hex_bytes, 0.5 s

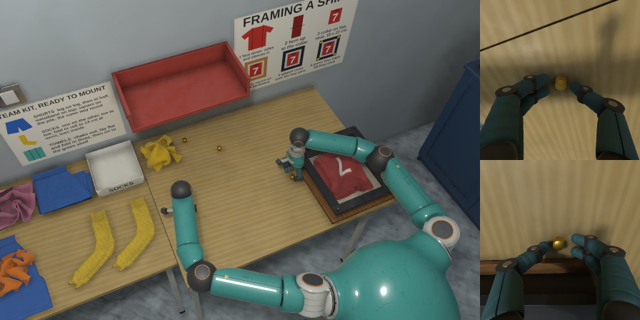R 229 1463 996, 0 100 -1, -43 1 90, 33, tips 0 -25 145, 12 25 147, -12 24 147. L -180 1464 764, 1 100 -1, -7 1 100, 31, tips 0 24 145, 12 -24 146, -12 -24 146. Base. Camera 1491, 1 81 59, 100 -1 0

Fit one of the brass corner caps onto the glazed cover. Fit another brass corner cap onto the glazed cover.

8038018617F5806800C898008198008007E38008007E8800800805852800800800C8A8007ED80680082C807800831805800800800
